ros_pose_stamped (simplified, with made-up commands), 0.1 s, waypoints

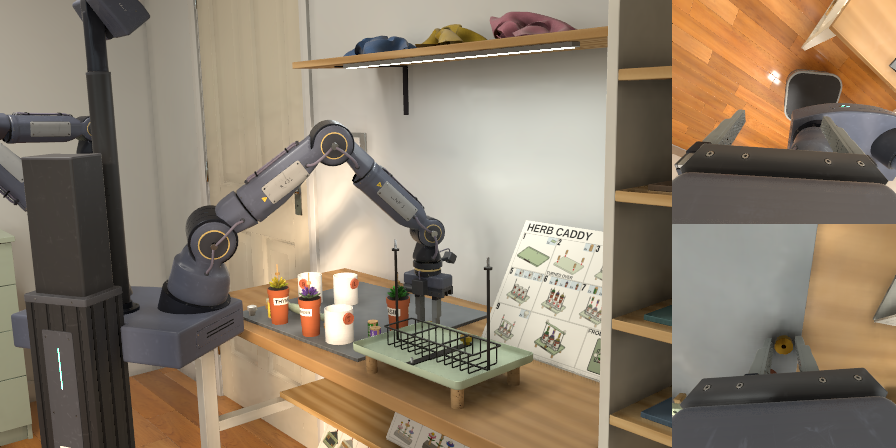R 329 -622 28, 0 0 -100, -30 -95 0, 31. L 222 269 288, 0 0 -100, 0 -100 0, 110. Base. Camera -1307 -1115 564, 90 40 -17, 40 -92 -4
right_pose: {position: {x: 0.3293, y: -0.6220, z: 0.0276}, orientation: {x: -0.989, y: 0.151, z: -0.001, w: 0.002}}
right_gripper: {position: 0.0315}
left_pose: {position: {x: 0.2215, y: 0.2687, z: 0.2883}, orientation: {x: -1.000, y: 0.000, z: 0.001, w: 0.001}}
left_gripper: {position: 0.1100}
base: {forward: 0.0000, left: 0.0000, turn_left: 0.000}

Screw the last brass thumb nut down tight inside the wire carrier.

right_pose: {position: {x: 0.3291, y: -0.6225, z: 0.0277}, orientation: {x: -0.988, y: 0.156, z: 0.002, w: -0.001}}
right_gripper: {position: 0.0000}
left_pose: {position: {x: 0.2212, y: 0.2688, z: 0.2884}, orientation: {x: -1.000, y: 0.000, z: 0.001, w: 0.001}}
base: {forward: 0.0000, left: 0.0001, turn_left: 0.001}
